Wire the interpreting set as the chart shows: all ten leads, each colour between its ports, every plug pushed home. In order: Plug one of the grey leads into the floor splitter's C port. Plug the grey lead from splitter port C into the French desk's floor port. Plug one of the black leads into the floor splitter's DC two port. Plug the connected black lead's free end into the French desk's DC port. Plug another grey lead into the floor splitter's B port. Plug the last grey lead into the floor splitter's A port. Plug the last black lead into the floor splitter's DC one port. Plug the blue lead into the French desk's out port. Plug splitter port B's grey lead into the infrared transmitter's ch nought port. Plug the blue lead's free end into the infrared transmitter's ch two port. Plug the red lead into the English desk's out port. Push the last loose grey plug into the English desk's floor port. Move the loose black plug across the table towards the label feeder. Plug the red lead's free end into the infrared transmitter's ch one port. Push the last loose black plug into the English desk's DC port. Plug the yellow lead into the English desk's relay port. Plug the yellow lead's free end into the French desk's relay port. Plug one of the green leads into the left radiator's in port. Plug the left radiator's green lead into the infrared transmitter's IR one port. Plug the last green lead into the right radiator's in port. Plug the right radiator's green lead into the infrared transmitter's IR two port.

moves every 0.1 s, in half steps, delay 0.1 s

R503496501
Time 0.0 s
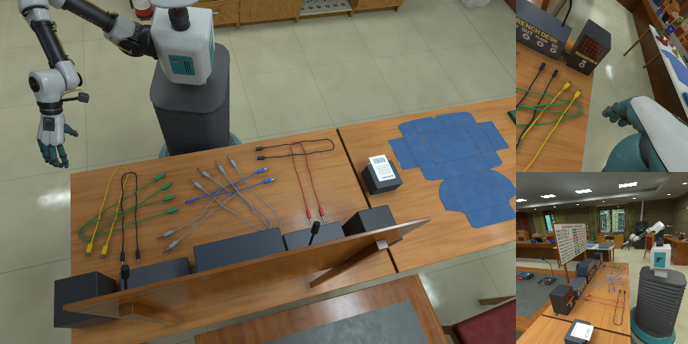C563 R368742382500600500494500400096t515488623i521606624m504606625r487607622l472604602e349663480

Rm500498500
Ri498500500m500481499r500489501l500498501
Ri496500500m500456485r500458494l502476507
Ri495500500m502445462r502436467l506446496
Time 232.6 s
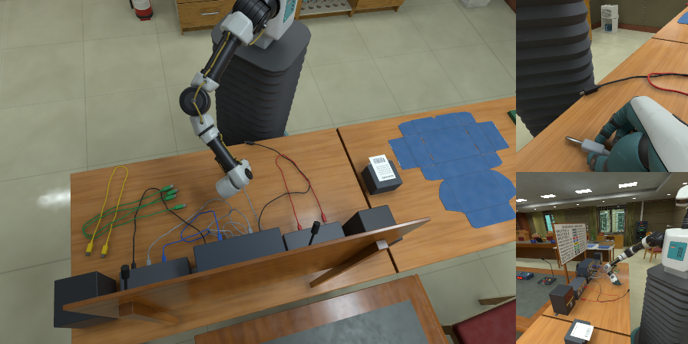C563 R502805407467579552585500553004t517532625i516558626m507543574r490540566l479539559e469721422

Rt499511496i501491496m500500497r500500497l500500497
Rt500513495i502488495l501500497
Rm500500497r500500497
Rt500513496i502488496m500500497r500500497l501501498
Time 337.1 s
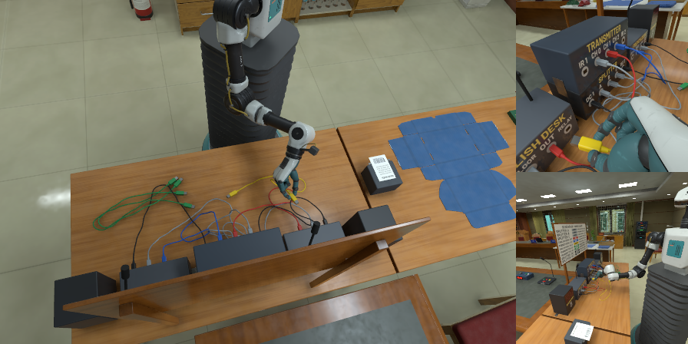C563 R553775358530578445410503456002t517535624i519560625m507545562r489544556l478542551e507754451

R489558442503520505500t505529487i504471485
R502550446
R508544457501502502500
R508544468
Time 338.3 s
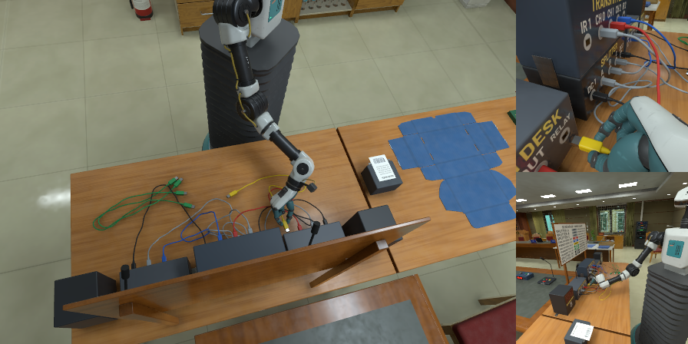C563 R551795343520580443406500466004t516534624i516560625m507546562r489544555l478542550e517748442

hold
R498494501
hold
hold
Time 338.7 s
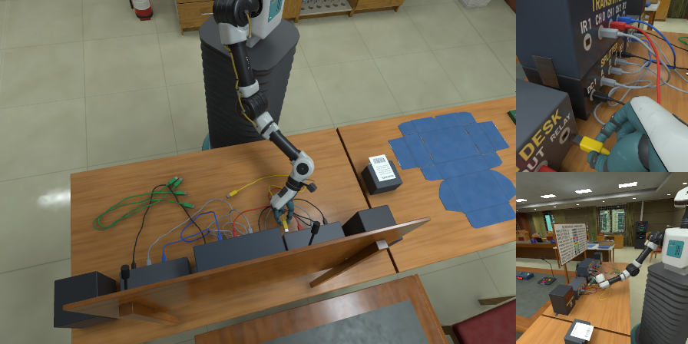C563 R551795343520580443406500466004t517534624i516560625m507546562r489544555l478542550e517748442

hold
R503496494496500502500
R506496485496498505500
R508496482
R506496485
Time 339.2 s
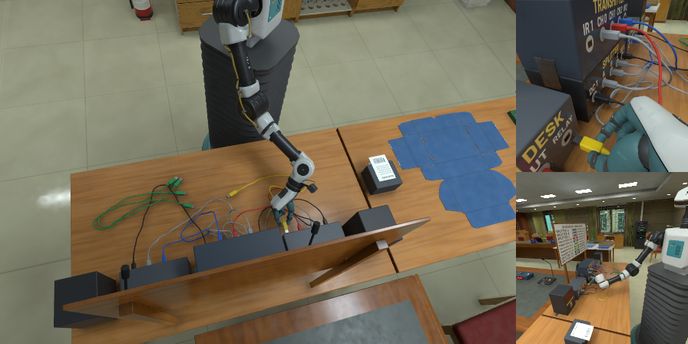C563 R552795341519579442406498466004t517534624i516560625m507546562r489544555l478542550e519747440

R503496489498500501500
R502496492
hold
hold
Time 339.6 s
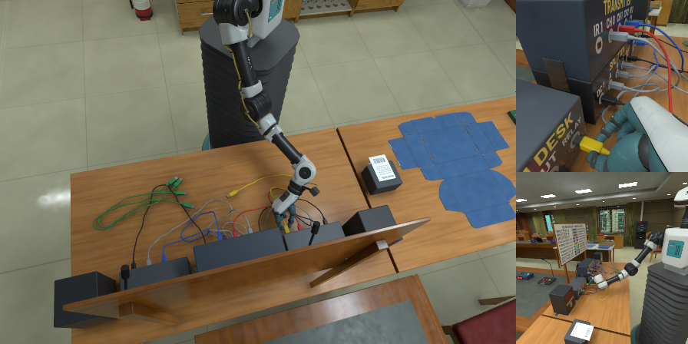C563 R553795338519579441406497466004t517534624i516560625m507546562r489544555l478542550e521745439

R500494500
hold
R500496500
Rt502517494i503484493l500500501
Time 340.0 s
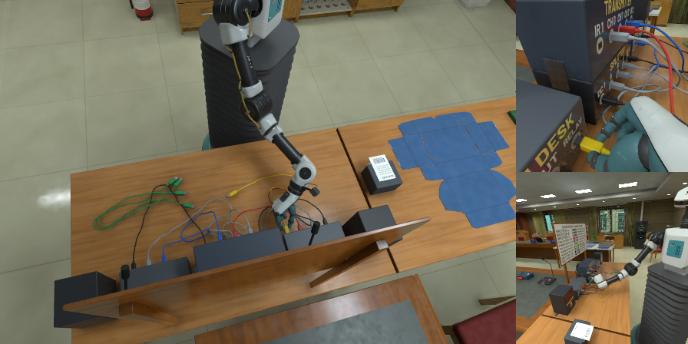C563 R553795338519579441406497466004t517534624i516560625m507546562r489544555l478542550e521745438

R502496499t503522492i504479491m500499501
R505494497t503525490i504476489
R510494492t503528489i504474488
R513494491t504530486i504471485
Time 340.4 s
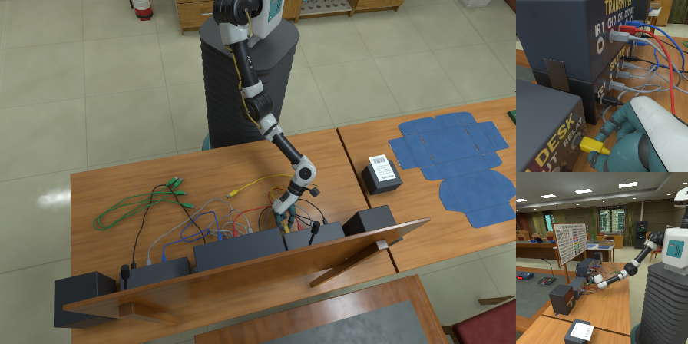C563 R553795338518579442406497466002t517535624i519560625m507545563r489544556l478542551e522744438

R515492485t504529487
R512494484
R511494483
R510494481
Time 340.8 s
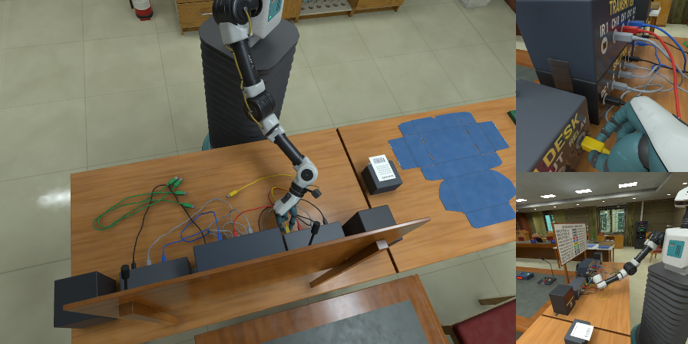C563 R554795336518579442406496466002t516535624i516560625m507545563r489544556l478542551e524742436

R510494481
Rt503530486i506471486
hold
hold
